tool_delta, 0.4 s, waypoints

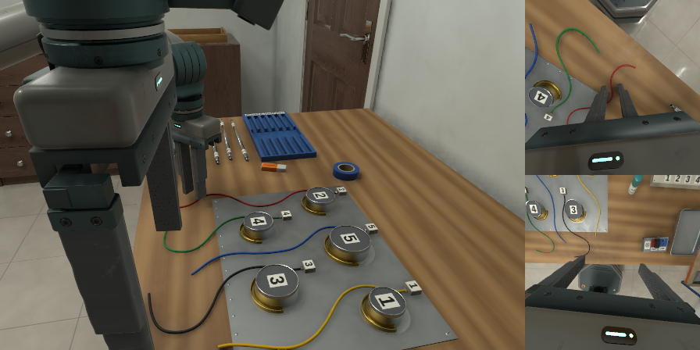R -85 208 205, 0 100 0, 7 0 -100, 128. L -141 398 626, 0 100 0, -82 0 57, 26. Camera 1228, 0 50 87, 100 -1 0

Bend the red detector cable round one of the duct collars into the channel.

R500500500500500500500 L500499521
